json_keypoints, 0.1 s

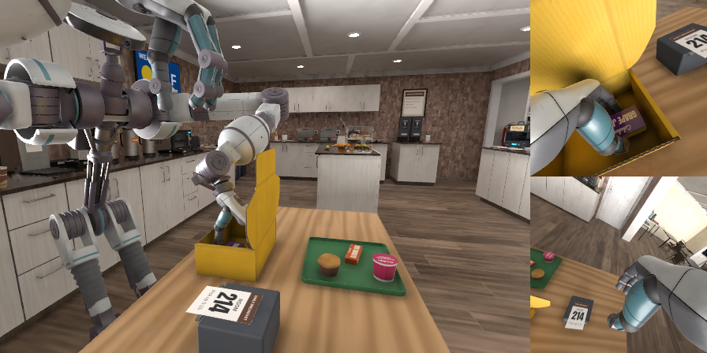R 709 -260 421, 0 0 -100, 100 0 0, 57, tips 21 19 153, 30 97 155, 6 97 154. L 574 12 32, -10 -23 -97, -94 -28 17, 58, tips 21 -19 153, 30 -97 155, 5 -97 154. Base. Camera 1006 -537 379, -50 85 -19, 86 51 0
{"right": {"points": [709.0, -259.8, 540.9, 670.2, -259.9, 421.0, 747.5, -259.9, 420.9], "thumb": [21.3, 19.3, 153.1], "index": [29.7, 97.2, 154.7], "middle": [6.0, 96.7, 154.2]}, "left": {"points": [587.0, 39.1, 148.6, 537.8, 1.0, 38.9, 611.1, 22.9, 25.8], "thumb": [21.2, -18.7, 153.4], "index": [30.0, -96.7, 155.0], "middle": [5.4, -96.5, 154.5]}, "base": [0.0, 0.0, 0.000]}

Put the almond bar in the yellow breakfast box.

{"right": {"points": [709.1, -259.7, 541.0, 670.2, -259.9, 421.0, 747.6, -259.8, 420.9], "thumb": [21.5, 19.0, 153.2], "index": [29.7, 96.5, 154.8], "middle": [5.9, 96.4, 154.1]}, "left": {"points": [587.0, 39.2, 162.6, 537.8, 1.0, 52.9, 611.1, 22.9, 39.8], "thumb": [21.1, -19.2, 153.4], "index": [29.9, -96.9, 155.0], "middle": [5.5, -96.1, 154.5]}, "base": [0.0, -0.1, 0.000]}
